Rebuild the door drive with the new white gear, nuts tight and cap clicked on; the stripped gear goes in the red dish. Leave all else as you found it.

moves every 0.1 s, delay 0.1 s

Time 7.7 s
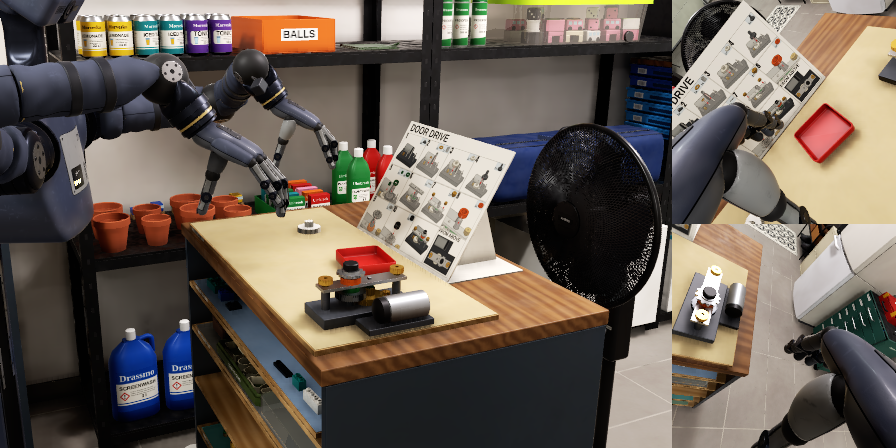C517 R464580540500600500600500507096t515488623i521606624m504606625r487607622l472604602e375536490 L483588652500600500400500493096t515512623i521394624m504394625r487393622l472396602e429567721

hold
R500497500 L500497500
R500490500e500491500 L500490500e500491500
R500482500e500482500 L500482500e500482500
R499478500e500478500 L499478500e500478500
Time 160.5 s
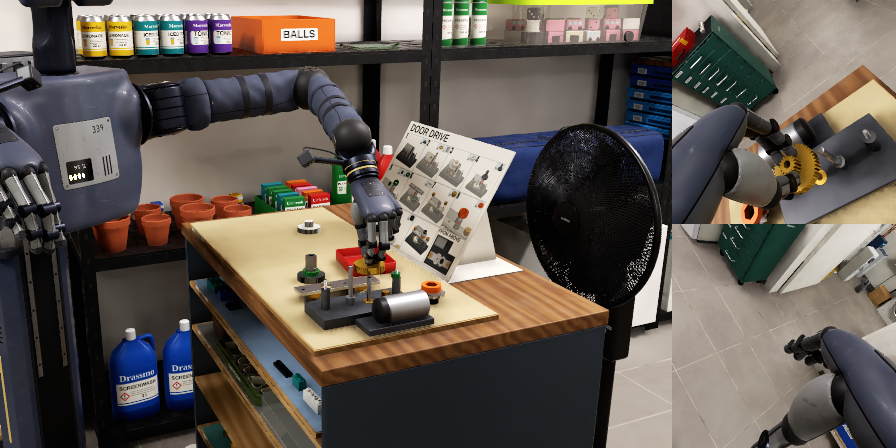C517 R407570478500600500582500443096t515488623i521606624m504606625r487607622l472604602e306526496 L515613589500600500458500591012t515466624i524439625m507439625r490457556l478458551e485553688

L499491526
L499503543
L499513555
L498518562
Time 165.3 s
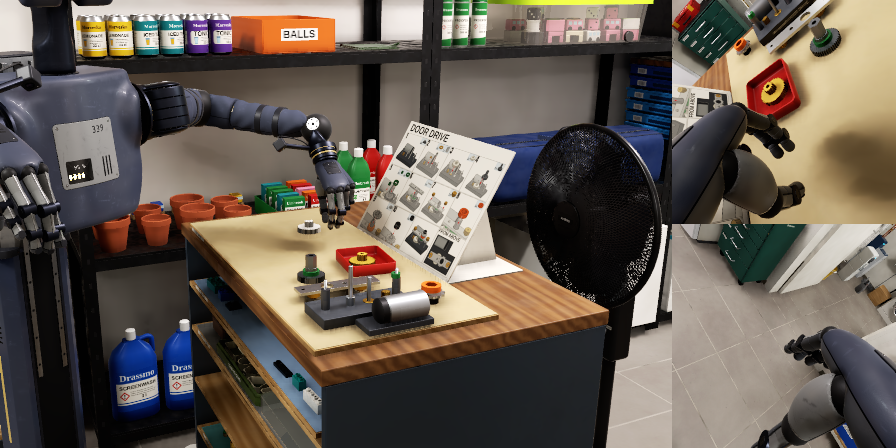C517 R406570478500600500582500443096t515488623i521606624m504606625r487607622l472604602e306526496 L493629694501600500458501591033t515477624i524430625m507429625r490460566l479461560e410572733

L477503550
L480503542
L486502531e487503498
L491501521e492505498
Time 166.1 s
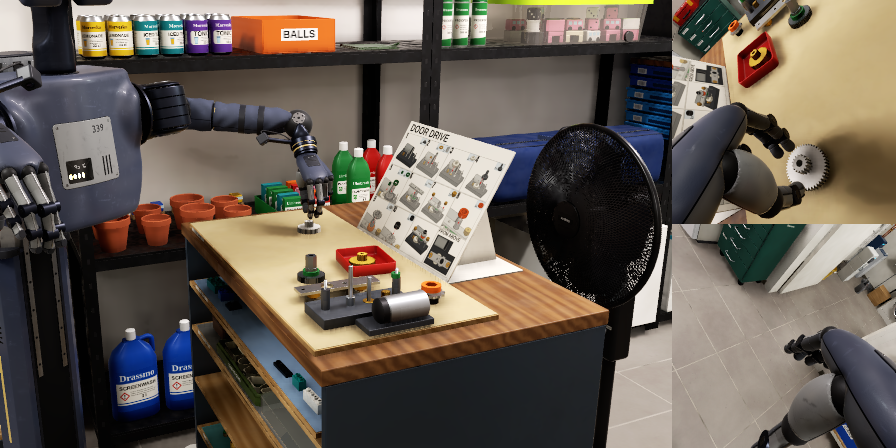C517 R407570478500600500582500443096t515488623i521606624m504606625r487607622l472604602e306526496 L484631715500600500458500591033t515477624i524430625m507429625r490460566l479461560e399574732

L499505496
L498511493
L498514495501500501500
L500513499
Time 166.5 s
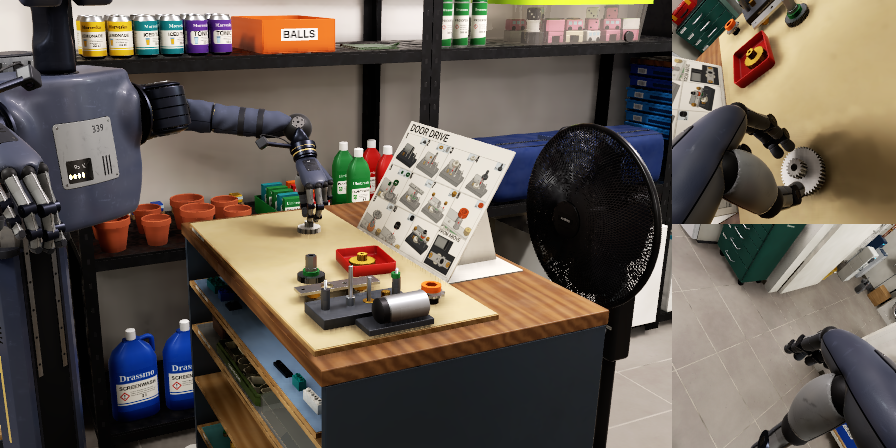C517 R406570478500600500582500443096t515488623i521606624m504606625r487607622l472604602e306526496 L483635713500600500458500591033t515477624i524430625m507429625r490460566l479461560e399574732

L500509500500500500500
hold
hold
Lt500495500i500504500m500504500
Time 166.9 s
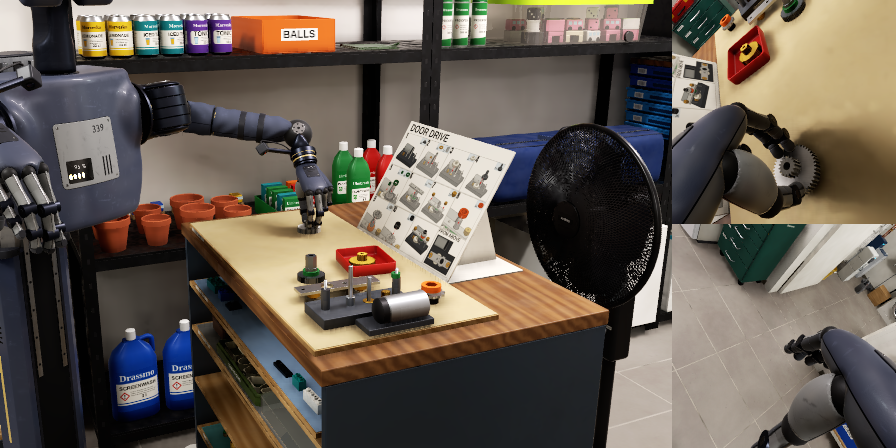C517 R406570478500600500582500443096t515488623i521606624m504606625r487607622l472604602e306526496 L483637713500600500458500591033t515477624i524430625m507429625r490460566l479461560e400575732

Lt500488500i500512500m500512500
Lt500495500i500504500m500504500
Lt500493498i499503499m499503499r500500499l500500499
Lt501490497i499504498m499504498r500500497l500500498
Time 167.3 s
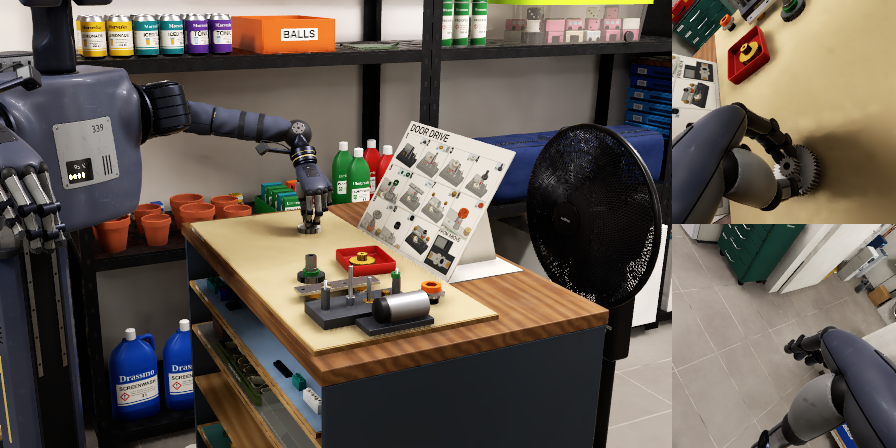C517 R407570478500600500582500443096t515488623i521606624m504606625r487607622l472604602e306526496 L483637713500600500458500591018t515469624i524437625m506436625r490460566l479461559e400575732

Lt501490498i499506499m500506499l501500497
Lt501492498m500505499r500500497
Lt501491498i500505499r500500497l501499497
Lt501490497i500506498m500505498r500500497
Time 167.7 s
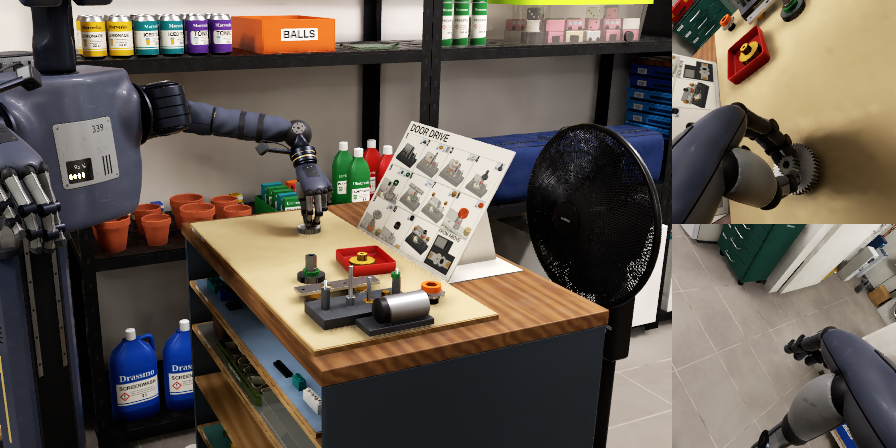C517 R406570478500600500582500443096t515488623i521606624m504606625r487607622l472604602e306526496 L483637713500600500458500591011t515465624i523439625m506439625r490460562l479461556e400575732

L500499500r500500497l500500498
L500491499t501490497r500499497l500500498
L502482494l500500498
L506481478
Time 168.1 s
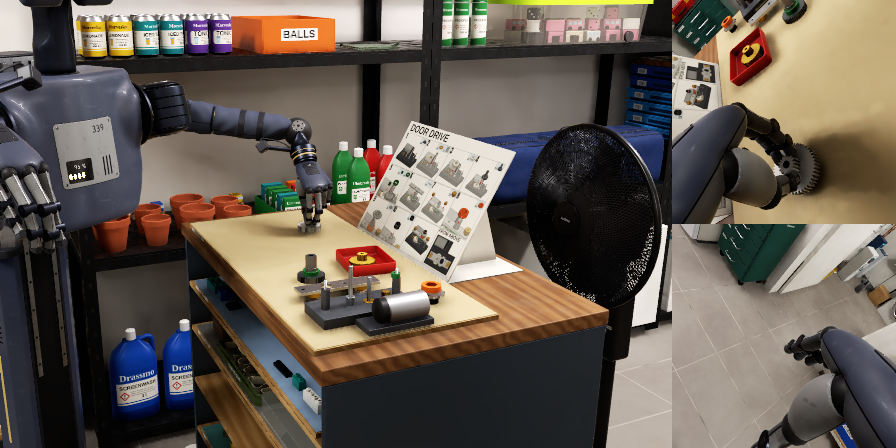C517 R407570478500600500582500443096t515488623i521606624m504606625r487607622l472604602e306526496 L484633712500600500458500591010t516465624i524440625m506439625r490459558l479460553e399574732

L511485459r500499498l500499499
L515488446
L517489440
L517490437r499499499l500499499e532494502
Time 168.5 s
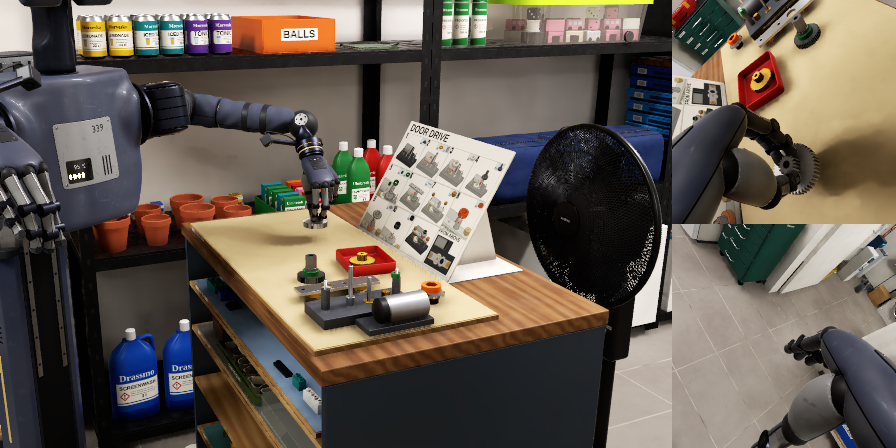C517 R407570478500600500582500443096t515488623i521606624m504606625r487607622l472604602e306526496 L489628691499600501458499591010t516465624i524440625m506439625r490458557l478459552e407570733

L516490437e538495500
L517489437e544493498
L517489438e548491495
L517489438e553491490
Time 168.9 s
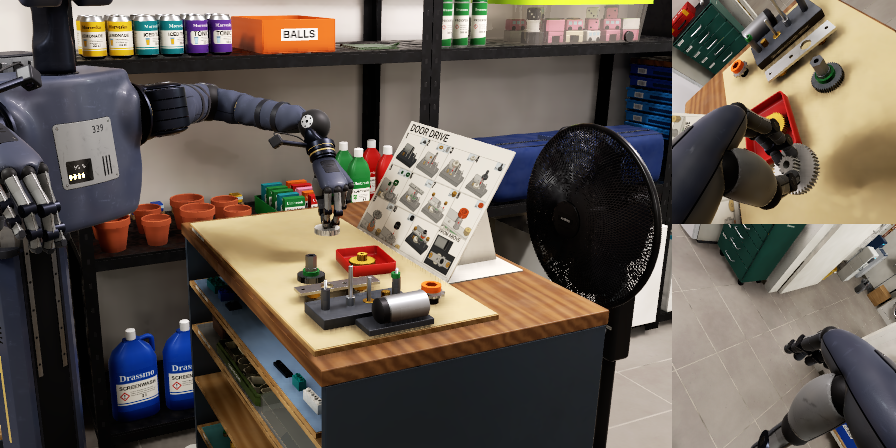C517 R406570478500600500582500443096t515488623i521606624m504606625r487607622l472604602e306526496 L497623664499600501458499591010t516465624i524440625m506439625r490458556l478459551e426567732

L517489437e555492486
L517489437
L517489438
L517490438
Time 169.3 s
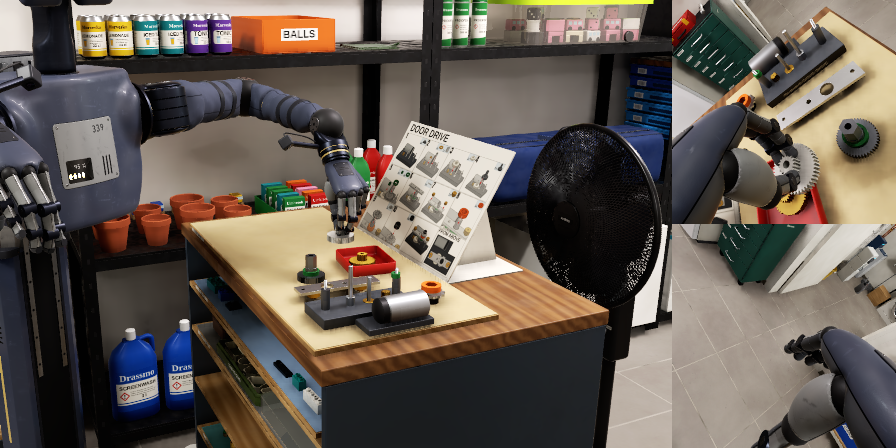C517 R407570478500600500582500443096t515488623i521606624m504606625r487607622l472604602e306526496 L504619637499600501458499591010t516465624i524440625m506439625r490458556l478459551e451562724

L517489437
L517489437
L517489438
L516489439
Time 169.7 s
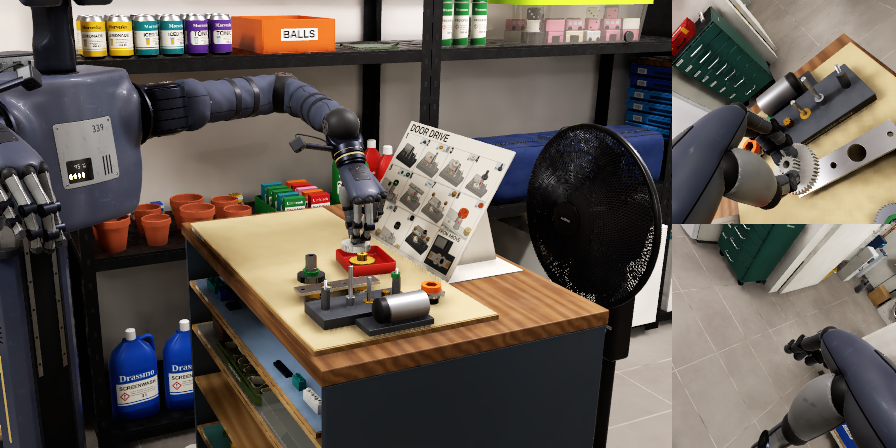C517 R407570478500600500582500443096t515488623i521606624m504606625r487607622l472604602e306526496 L511614609499600501458499591010t516465624i524440625m506439625r490458556l478459551e474558705

L515492443e534488452
L512499456
L508507472
L504514488
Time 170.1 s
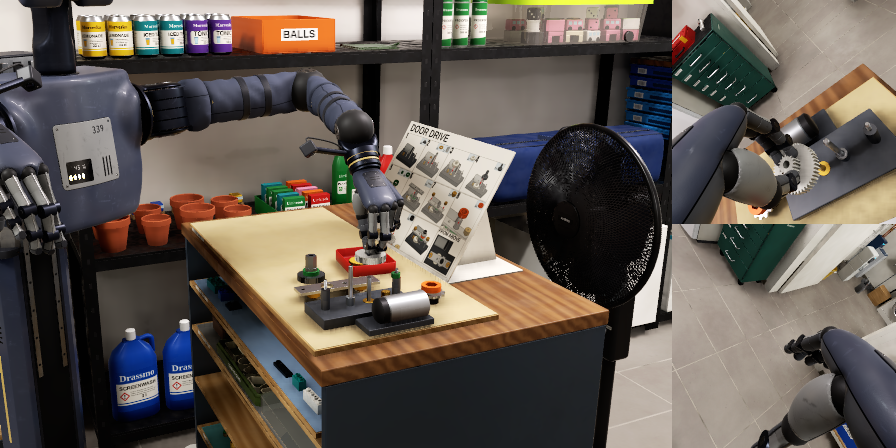C517 R407570478500600500582500443096t515488623i521606624m504606625r487607622l472604602e306526496 L516614589499600501458499591010t516465624i524440625m506439625r490458556l478459551e485555688

L502516498
L501510501
hold
hold
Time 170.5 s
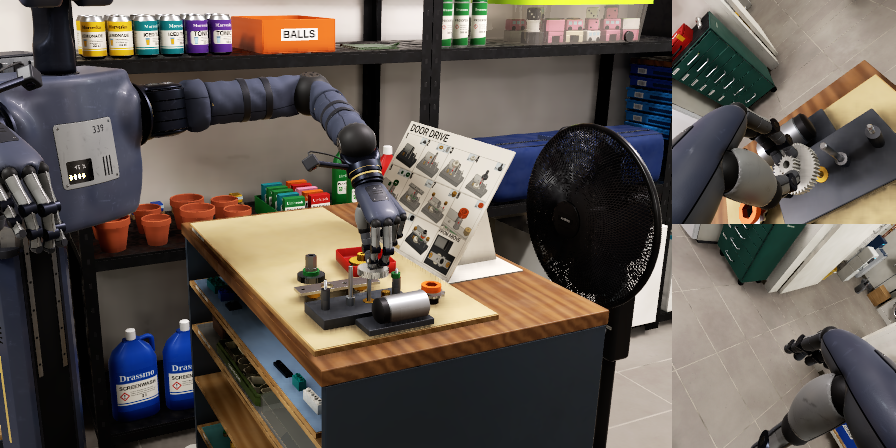C517 R407570478500600500582500443096t515488623i521606624m504606625r487607622l472604602e306526496 L517618589499600501458499591010t516465624i524440625m506439625r490458556l478459551e486556687

L499500500
hold
L498501501
L496501500499500499500
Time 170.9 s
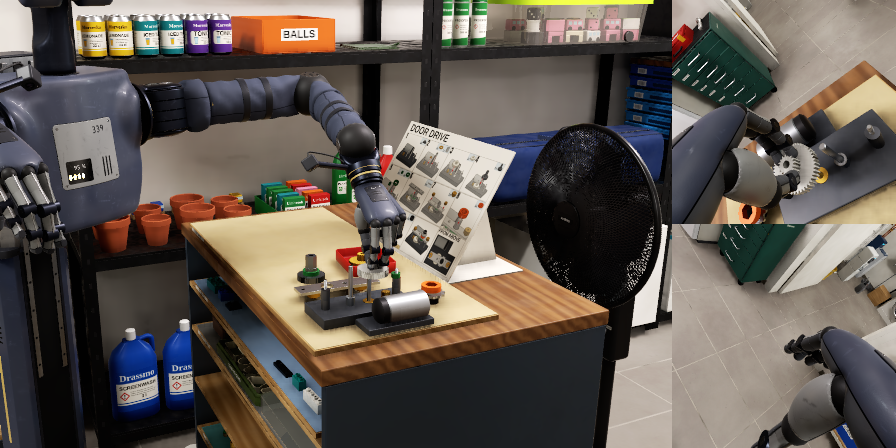C517 R407570478500600500582500443096t515488623i521606624m504606625r487607622l472604602e306526496 L516618589500600501458499591010t516465624i524440625m506439625r490458556l478459551e486557687

L495502499t502489497i498505499r500499499
L496503500
L497504500
L499505500
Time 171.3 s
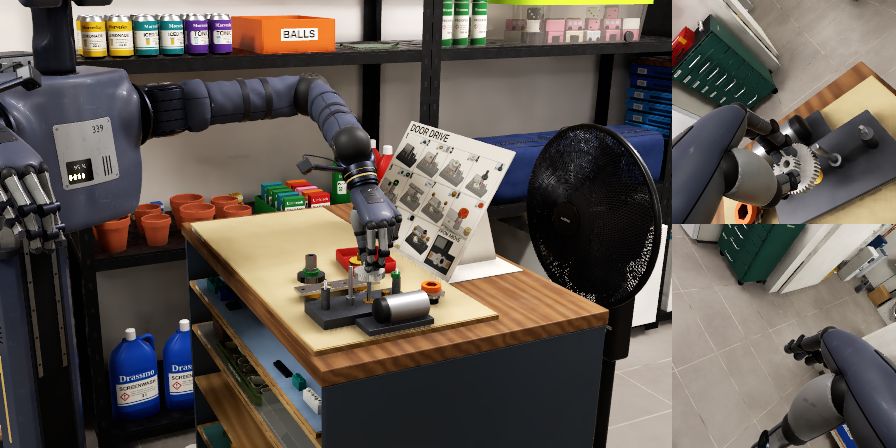C517 R406570478500600500582500443096t515488623i521606624m504606625r487607622l472604602e306526496 L515620589500600500458500591010t516464624i523439625m506439625r490457556l478459551e485557687

L500505500
L500505500
L500505500
L500505500
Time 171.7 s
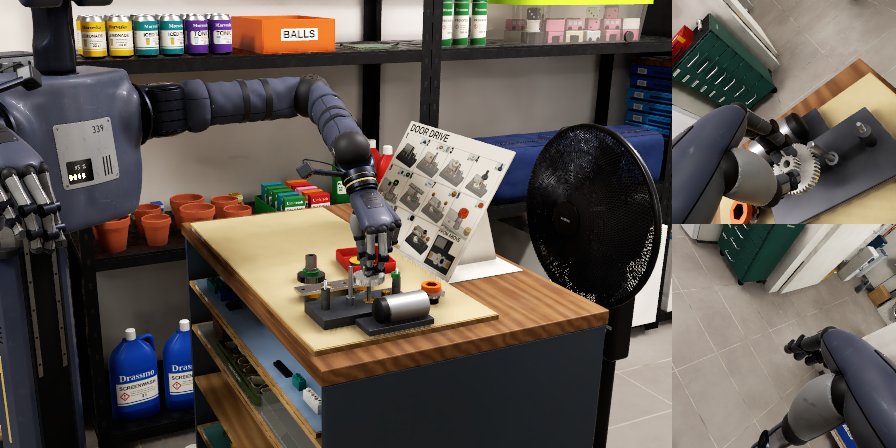C517 R407570478500600500582500443096t515488623i521606624m504606625r487607622l472604602e306526496 L515622589500600500458500591010t516464624i523439625m506439625r490457556l478459551e485558687

L500505500
L500506500
L500506500
L499505500
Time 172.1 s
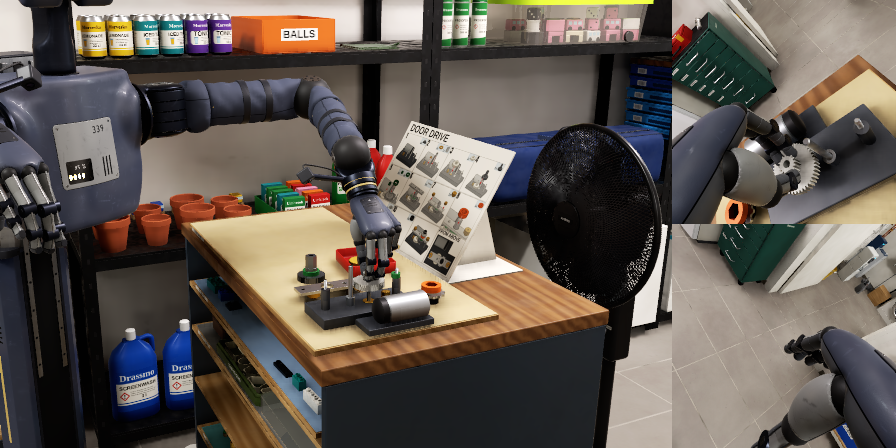C517 R407570478500600500582500443096t515488623i521606624m504606625r487607622l472604602e306526496 L515625589500600500458500591010t516464624i523439625m506439625r490457556l478459551e486559687

L499505500t500490497i499507498
L500506500
L500506500
L500505500
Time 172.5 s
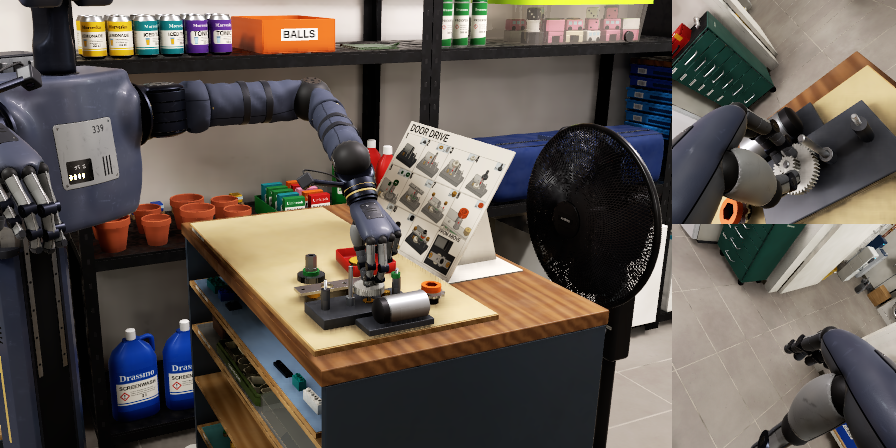C517 R407570478500600500582500443096t515488623i521606624m504606625r487607622l472604602e306526496 L515627589500600500458500591010t516465624i523440625m506439625r490457556l478459551e486560686

L500505500
L500505500
L500505500
L500505500
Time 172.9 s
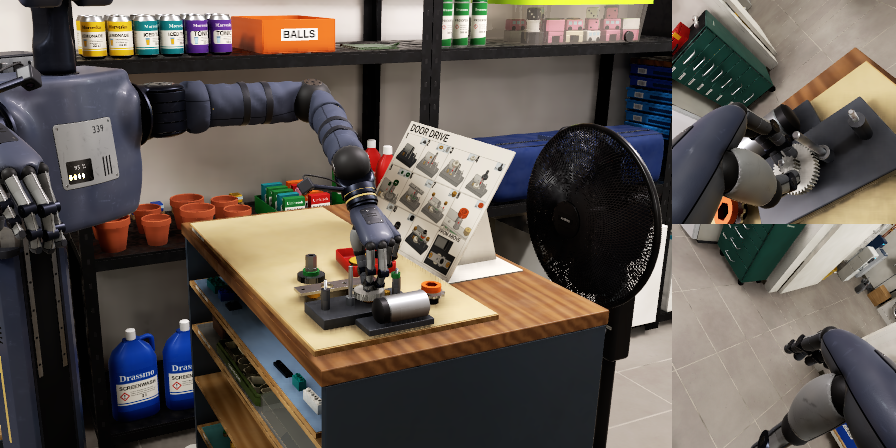C517 R407570478500600500582500443096t515488623i521606624m504606625r487607622l472604602e306526496 L515629589500600500458500591010t516465624i523440625m506439625r490457556l478459551e486560686

L499505500
L499505500
hold
L500501500
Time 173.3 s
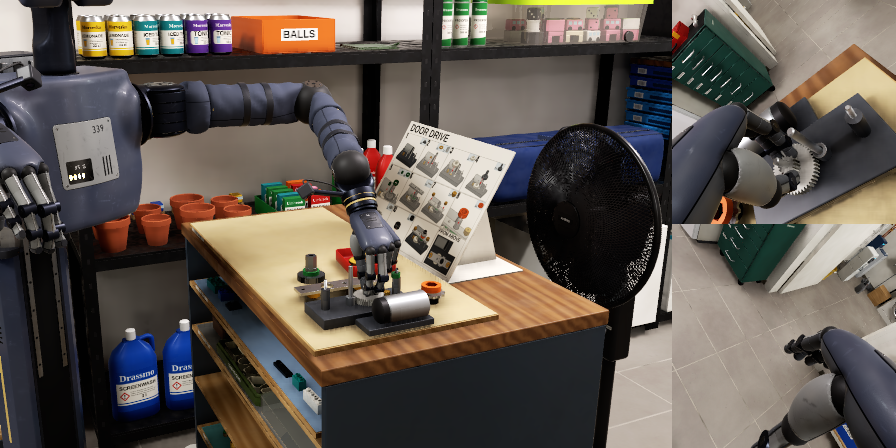C517 R407570478500600500582500443096t515488623i521606624m504606625r487607622l472604602e306526496 L515631589500600500458501591010t515465624i523440625m506439625r490457556l478459551e486561686

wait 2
Lt501495498i500503499m500503499
Lt501500500i500500501m500501500
Lt500501500i500498500m500498500
Lt500502500i500497500m500497500
Lt500503500i500496500m500496500
Lt500509500i500492500m500492500r500501502l500501501
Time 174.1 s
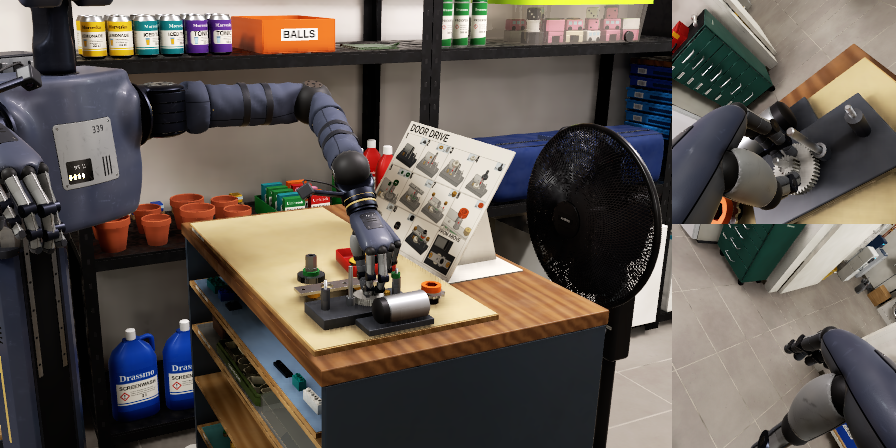C517 R407570478500600500582500443096t515488623i521606624m504606625r487607622l472604602e306526496 L515631589500600500458500591015t515467624i524437626m506436625r490457556l478459551e486561686

Lt500510500i500490499r501503503l501503503
Li500491499r500502506l501502505
Li500497500r500501504
L500500500i500501500
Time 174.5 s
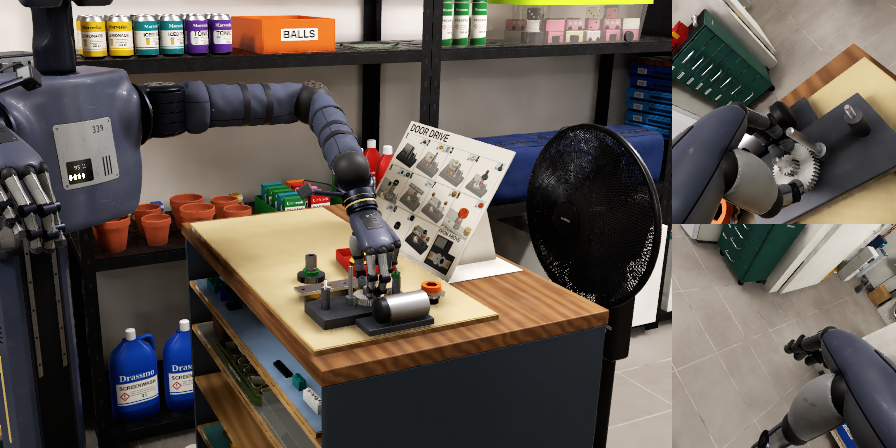C517 R407570478500600500582500443096t515488623i521606624m504606625r487607622l472604602e306526496 L515631589500600500458500591033t515477624i524427625m506429625r490460560l479461555e486561686

L500495500r500500502l500500502
L500486500i500502500
L500477500r500500502l500500502
L500472500r500500502e498488503
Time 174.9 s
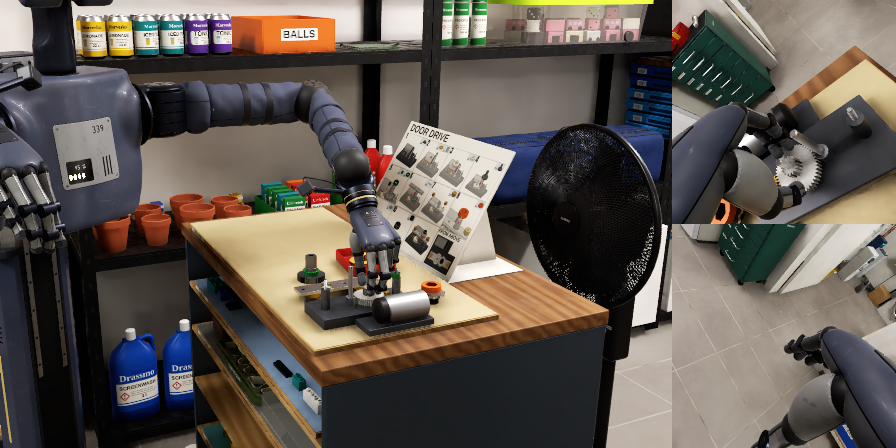C517 R407570478500600500582500443096t515488623i521606624m504606625r487607622l472604602e306526496 L515627589500600500458500591033t515477624i524429625m506429625r490460563l478461557e486560687

L500469500r500500502l501500502
L500469500r500500502
L495476507t500509500i500490500m500491500
L487487520t500516500i500483500m500483500
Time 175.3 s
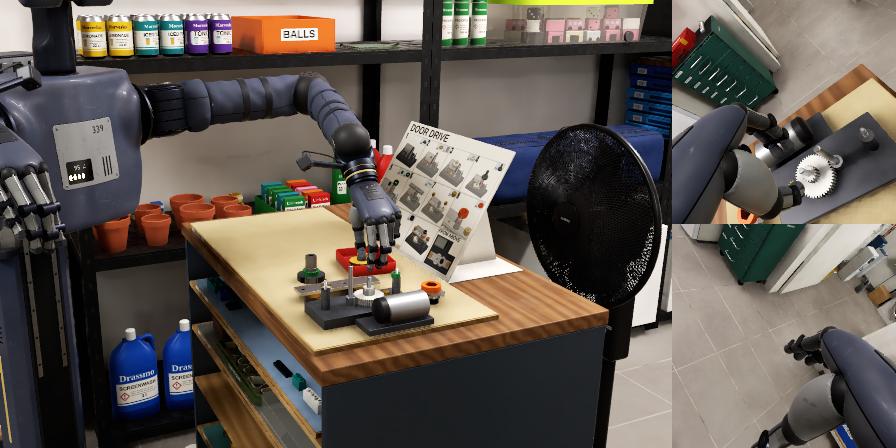C517 R406570478500600500582500443096t515488623i521606624m504606625r487607622l472604602e306526496 L514615589501600499458501591034t515478624i524429625m506429625r490460565l479461559e484556689

L478500534m500486500
L470511545i500493500
L466518551
L465520552
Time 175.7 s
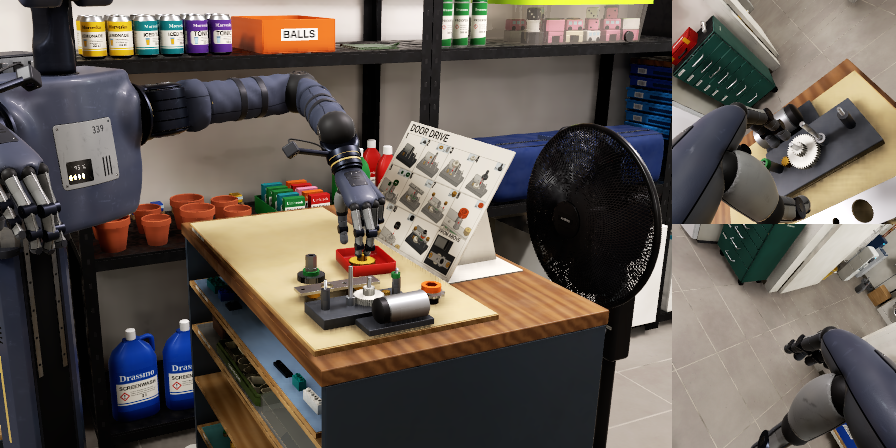C517 R407570478500600500582500443096t515488623i521606624m504606625r487607622l472604602e306526496 L504616605501600499458501591065t515493624i524413625m506413625r490460566l479461560e472559707

L467519549
L470517544
L476513535
L483509525
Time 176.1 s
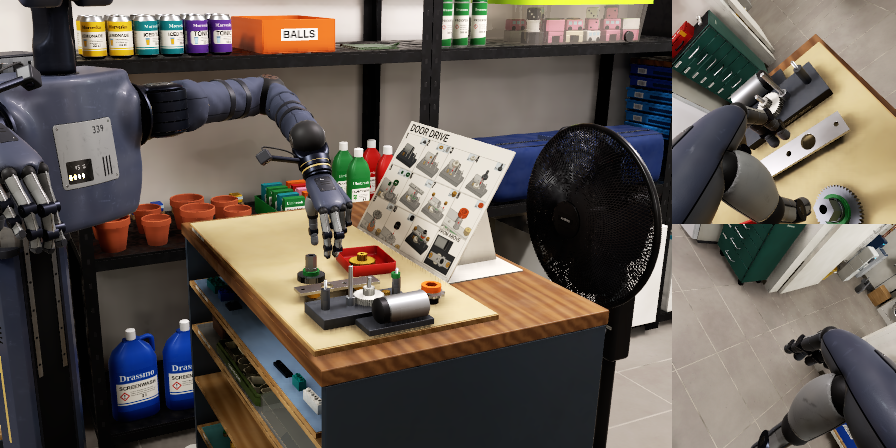C517 R406570478500600500582500443096t515488623i521606624m504606625r487607622l472604602e306526496 L490624625501600499458501591066t515493624i524413625m506413625r490460566l479461560e453562723

L491506514e482504508
L497503505
hold
L500500500
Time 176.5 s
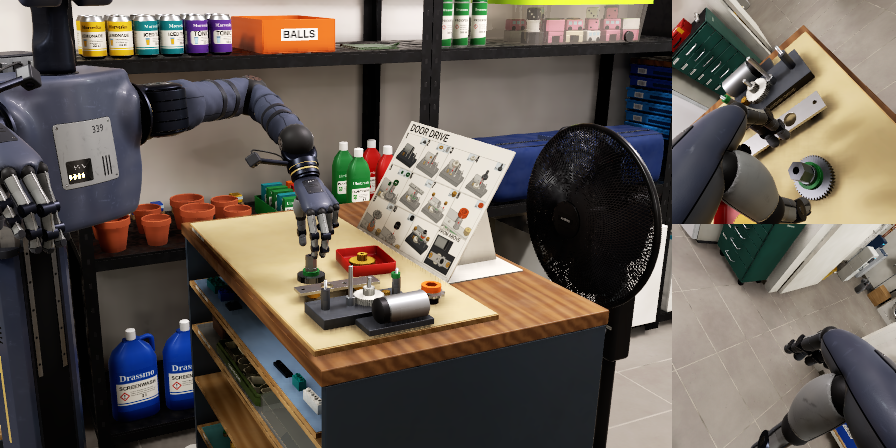C517 R406570478500600500582500443096t515488623i521606624m504606625r487607622l472604602e306526496 L487626630501600499458501591066t515493624i524413625m506413625r490460566l479461560e448563725

hold
L500504501
L500513501
L500521500501500501500
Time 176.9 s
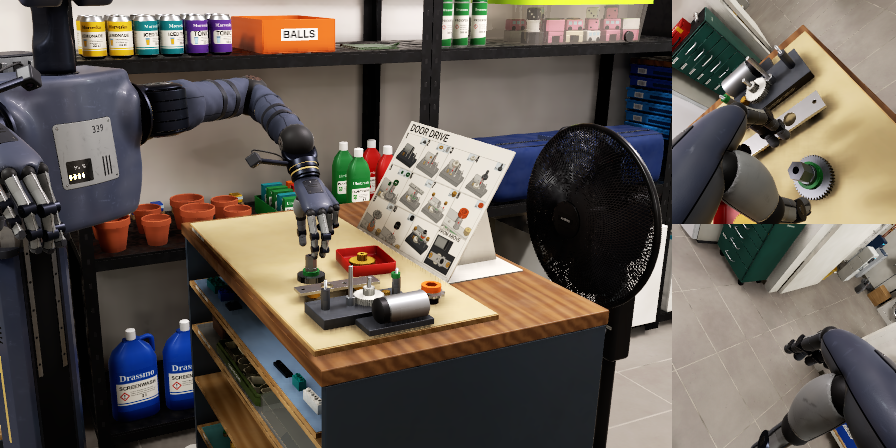C517 R406570478500600500582500443096t515488623i521606624m504606625r487607622l472604602e306526496 L487627630501600500458501591066t515493624i524413625m506413625r490460566l479461560e448563725

L500524500
L500524500
L500522500
L500515500
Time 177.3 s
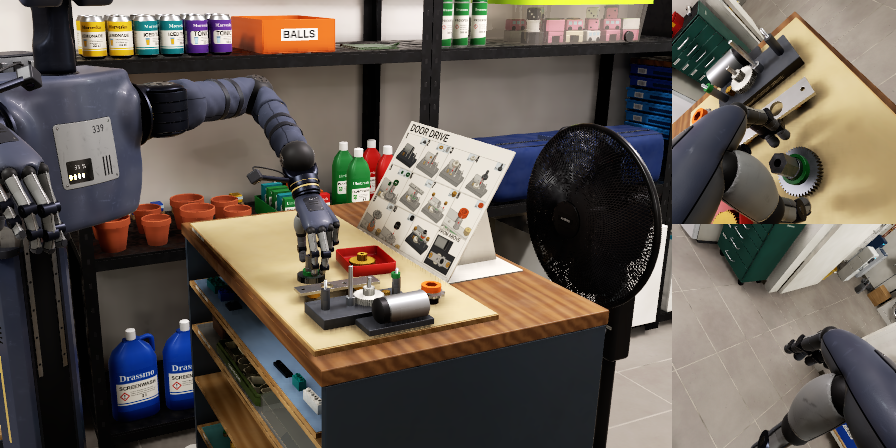C517 R407570478500600500582500443096t515488623i521606624m504606625r487607622l472604602e306526496 L487637630500600501458499591066t515493624i524413625m506413625r490460566l479461560e453562723

L500507500
hold
hold
Lt500490500i500509500m500508500
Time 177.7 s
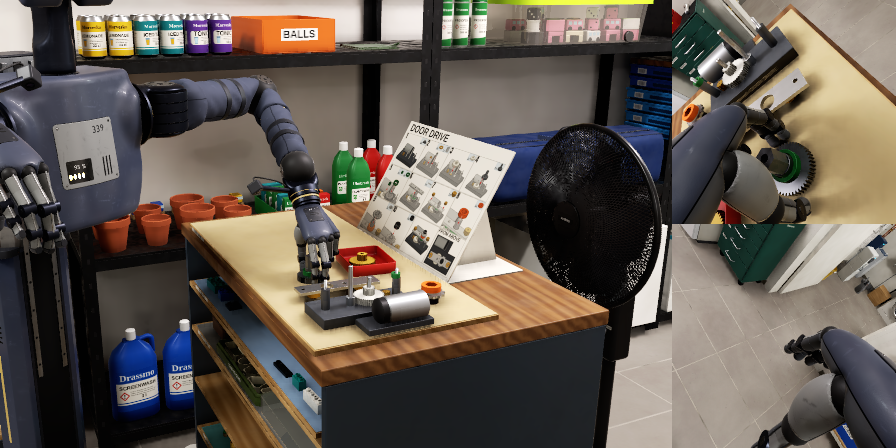C517 R407570478500600500582500443096t515488623i521606624m504606625r487607622l472604602e306526496 L487640630500600501458499591066t515493624i524413625m506413625r490460566l479461560e453562722

Lt500486500i500512500m500512500
Lt500487500i500512500m500512500
Lt500499500i500499500m500499500
Lt500491499i499501500m500501499r500500498l500500498
Lt501483497i499506499m500505498r500500497l500500497
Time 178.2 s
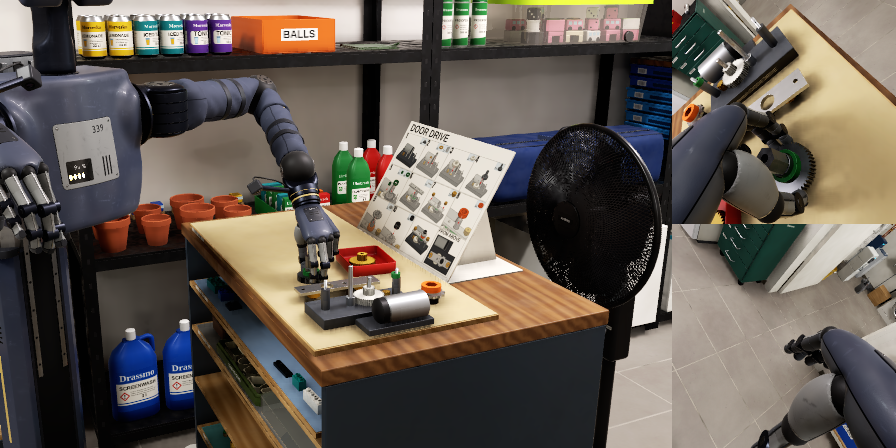C517 R407570478500600500582500443096t515488623i521606624m504606625r487607622l472604602e306526496 L487640630500600501458499591049t515485624i524421626m506421625r490460565l479461559e453562722

Lt501479497i499509499m500508498r500500497l501500497
L500500500t501478496i499512498m500511497r500500497l501499497
Li499512498m500512497r500500497
Lr500500497l500500498
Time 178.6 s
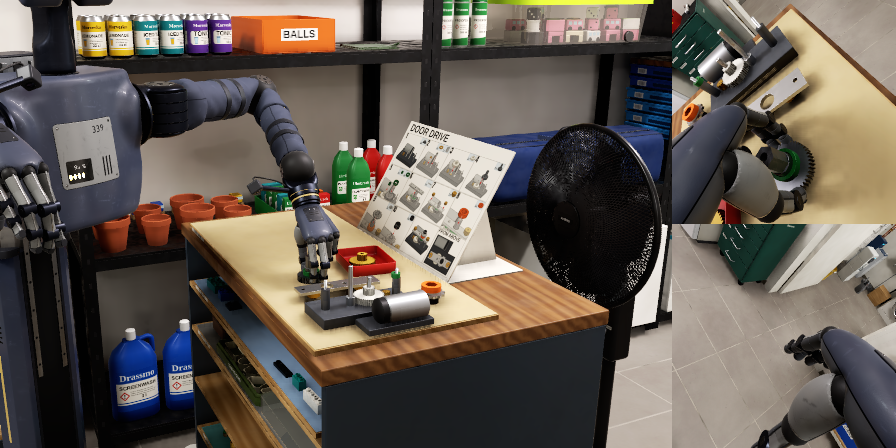C517 R407570478500600500582500443096t515488623i521606624m504606625r487607622l472604602e306526496 L487640630500600500458499591047t515483624i524422625m506421625r490460561l479460555e453562722

Lr500500497l500500498
hold
Lm499511498r500499498l500499498
L500494499
L501485498
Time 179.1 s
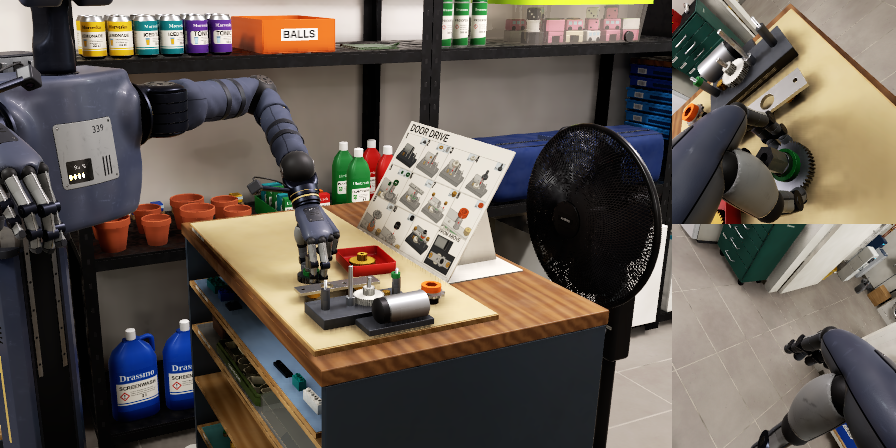C517 R407570478500600500582500443096t515488623i521606624m504606625r487607622l472604602e306526496 L487640630500600501458499591046t515483624i524422625m506422625r490459558l479460553e453562723

L505477489r500499499l500499499
L510472474
L517469459
L522469450r499499499
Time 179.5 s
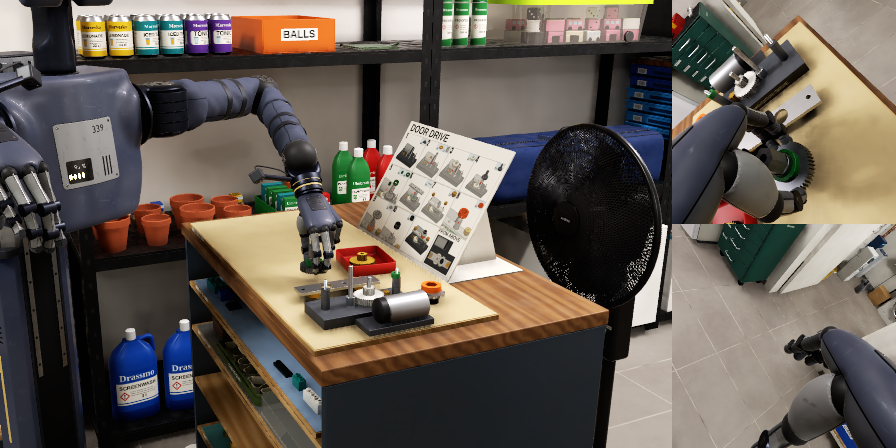C517 R406570478500600500582500443096t515488623i521606624m504606625r487607622l472604602e306526496 L490630623500600500458499591046t515483624i524422625m506422625r490458557l478459551e461561717

L523469446e545490458
L522468446e541485455
L521472449e536484454
L520479453
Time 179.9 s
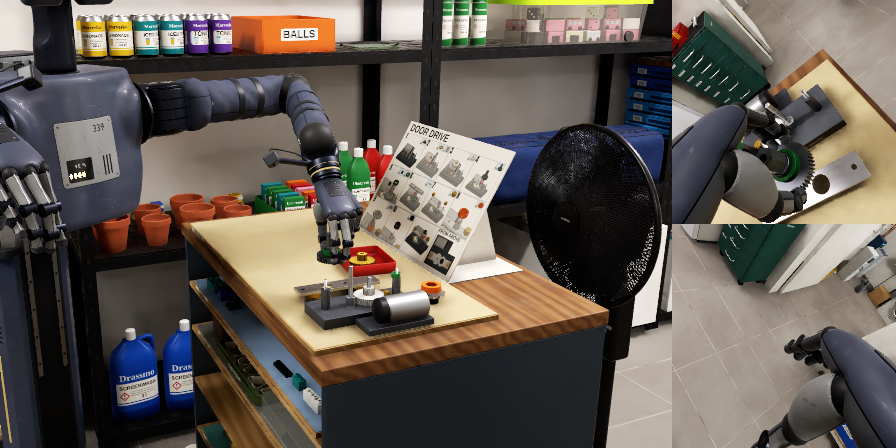C517 R407570478500600500582500443096t515488623i521606624m504606625r487607622l472604602e306526496 L500617600499600501458499591046t515483624i524422625m506422625r490458556l478459551e479556698

L516488460
L511498472
L507501484
hold
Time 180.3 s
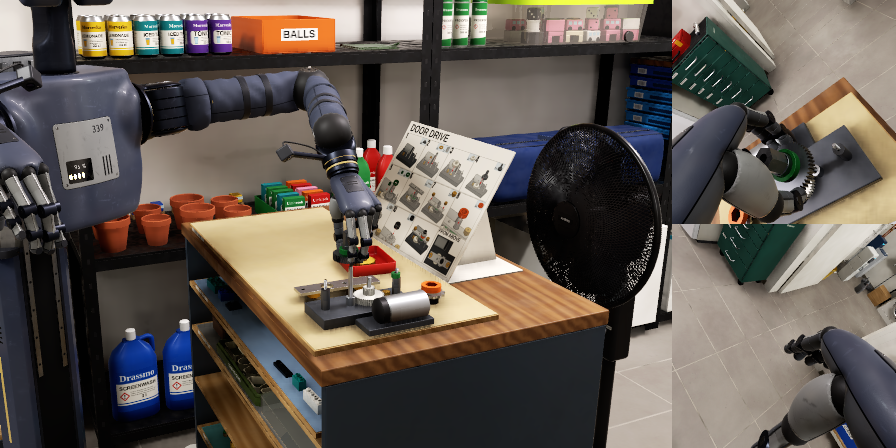C517 R407570478500600500582500443096t515488623i521606624m504606625r487607622l472604602e306526496 L506614585499600501458499591046t515483624i524422625m506422625r490458556l478459551e486554685

L500499500
hold
hold
L499500501
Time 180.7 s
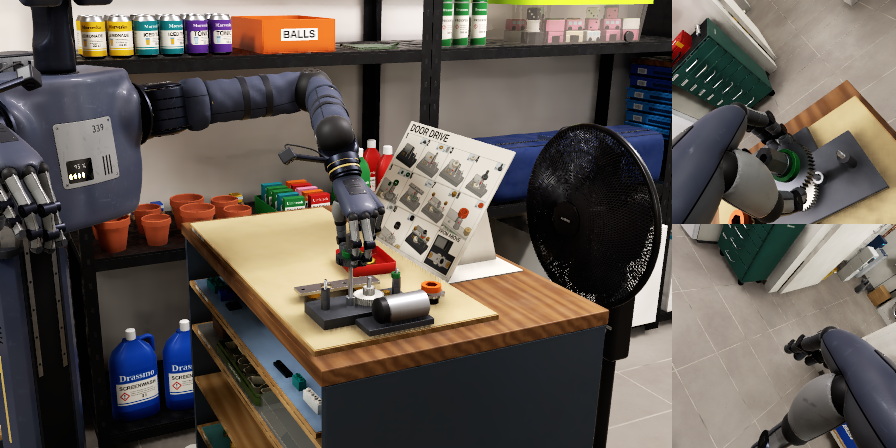C517 R407570478500600500582500443096t515488623i521606624m504606625r487607622l472604602e306526496 L507614584500600501458499591046t515483624i524422625m506422625r490458556l478459551e486554685

L498501501499500499500
L497503501
L498504501
L500504501
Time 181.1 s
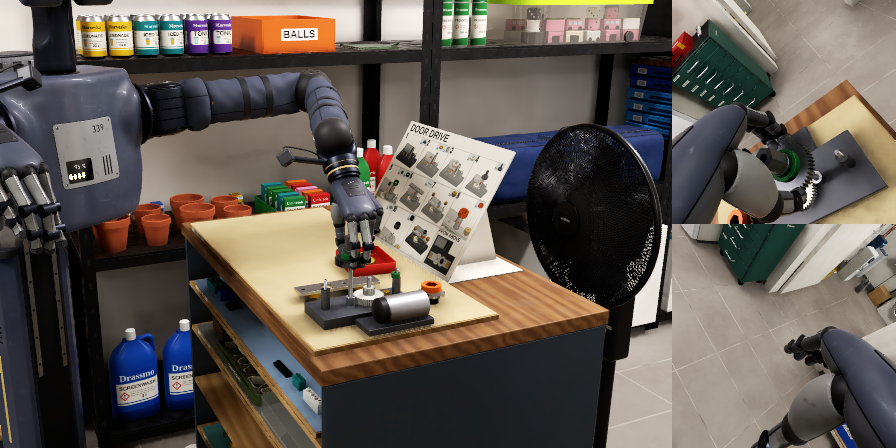C517 R407570478500600500582500443096t515488623i521606624m504606625r487607622l472604602e306526496 L506615584500600500458500591046t515483624i524422625m506422625r490458556l478459551e486555686

L500504500
L500505500
L499505500
L499504500
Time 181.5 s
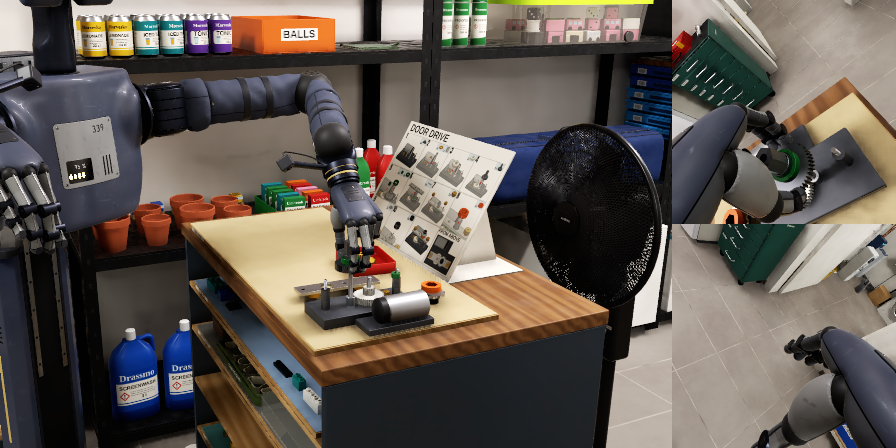C517 R407570478500600500582500443096t515488623i521606624m504606625r487607622l472604602e306526496 L506618584500600500458500591046t515483624i524422625m506422625r490458556l478459551e486556685

L500504500
L500505500
L499504500
L499504500
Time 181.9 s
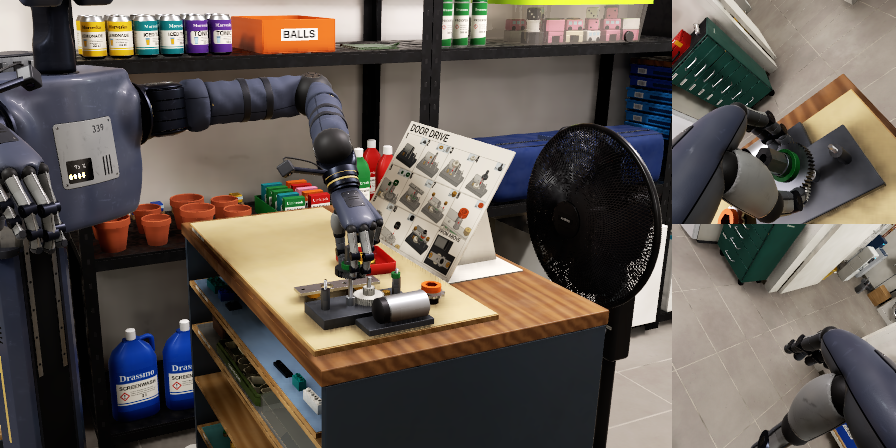C517 R407570478500600500582500443096t515488623i521606624m504606625r487607622l472604602e306526496 L506620584500600500458500591046t515483624i524422625m506422625r490458556l478459551e486557685

L500504500
L500505500
L499504500
L499504500
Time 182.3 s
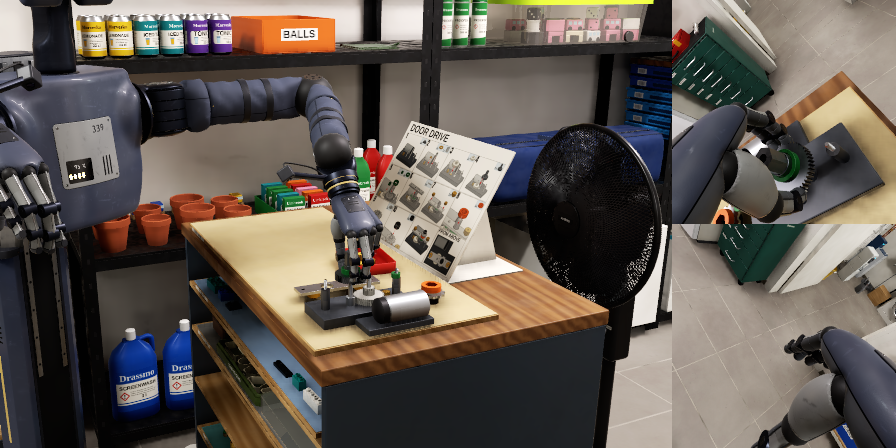C517 R407570478500600500582500443096t515488623i521606624m504606625r487607622l472604602e306526496 L506623584500600500458500591046t515483624i524422625m506422625r490458556l478459551e487558685

L500504500
L500505500
L499505500e500498500
L499504500
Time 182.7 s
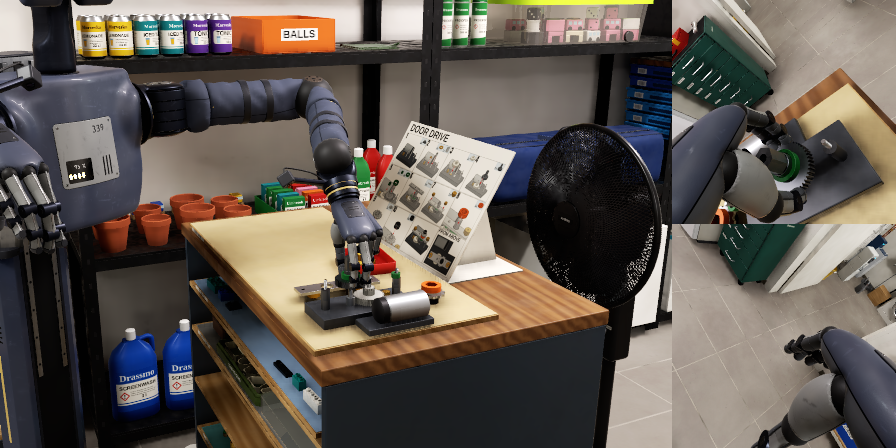C517 R407570478500600500582500443096t515488623i521606624m504606625r487607622l472604602e306526496 L506625584500600500458500591046t515483624i524422625m506422625r490458556l478459551e487558684

L500503500
L500504500
L500504500
L500504500
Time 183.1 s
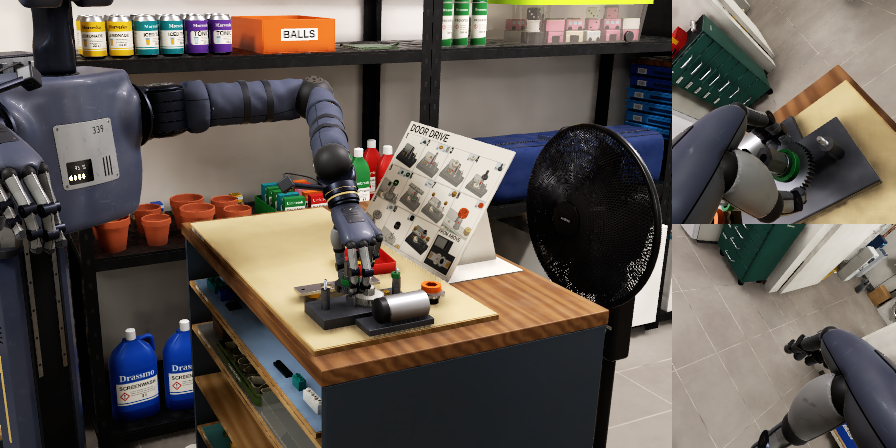C517 R407570478500600500582500443096t515488623i521606624m504606625r487607622l472604602e306526496 L506628584500600500458500591046t515483624i524422625m506422625r490458556l478459551e487559684

L499505500
L499505500
L500504500
L500503500
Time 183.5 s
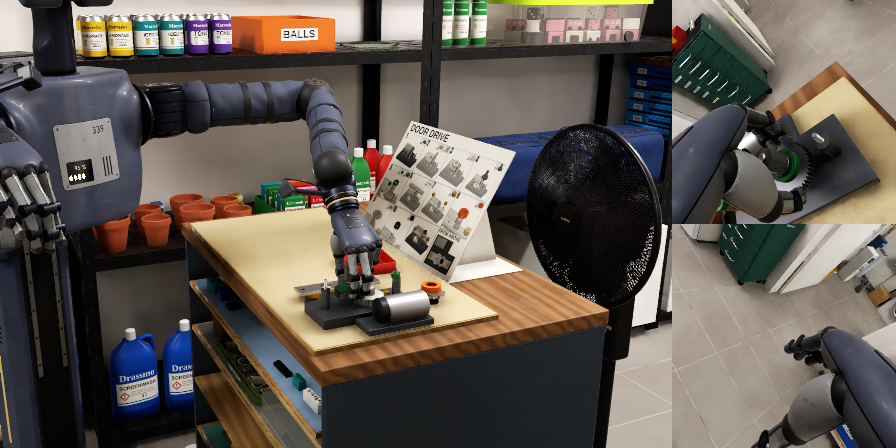C517 R407570478500600500582500443096t515488623i521606624m504606625r487607622l472604602e306526496 L506630584500600500458500591046t514483624i524422625m506422625r490458556l478459551e487560683

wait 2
Lt501489499i499506500m500506499
Lt500501500i500501500m500501500
Lt500501500i500499500m500499500
L499501501t500502500i500497500m500497500
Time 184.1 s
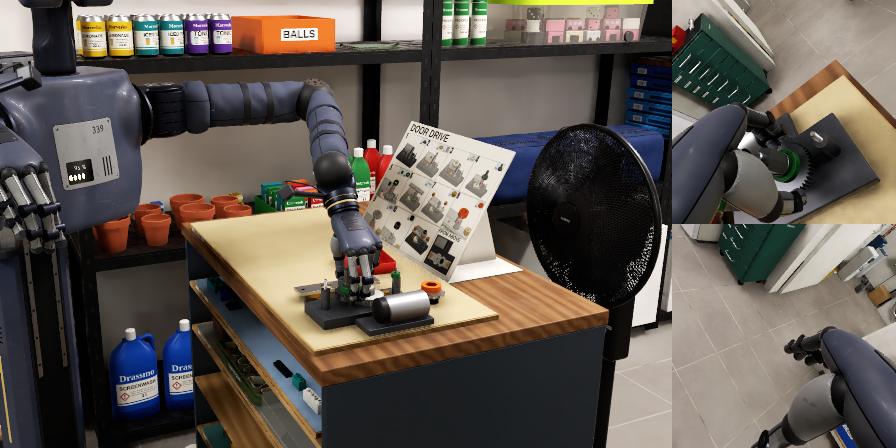C517 R407570478500600500582500443096t515488623i521606624m504606625r487607622l472604602e306526496 L506630584500600500458500591050t514486624i524421625m506421626r490458556l478459551e487560683

Lt500503500i500496500m500496500
Lt500508500i500492500m500492500r500501502l500501502
Li500494500r500501504l500501504
Lt501505500m500497500l500501503
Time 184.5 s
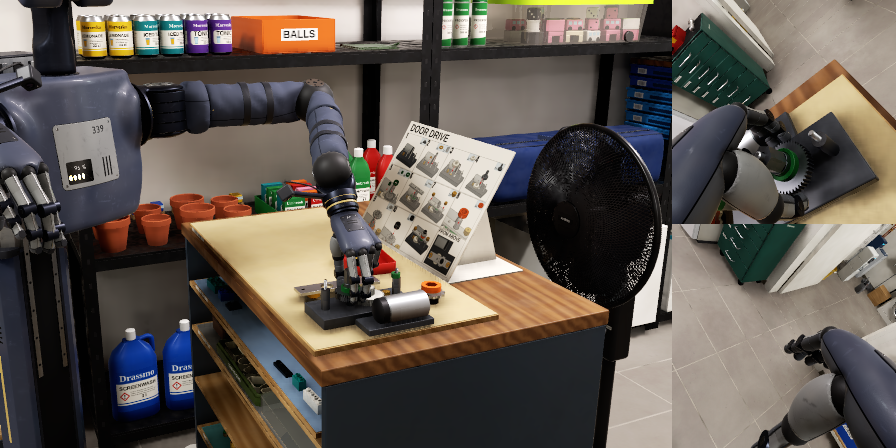C517 R407570478500600500582500443096t515488623i521606624m504606625r487607622l472604602e306526496 L506631584500600500458500591064t514492624i524414626m506413626r490459558l478460553e487560683

Lr500501506l501502503
Lm501500500l501502503
L500495500r500501505l501501503
L500486500r500500502
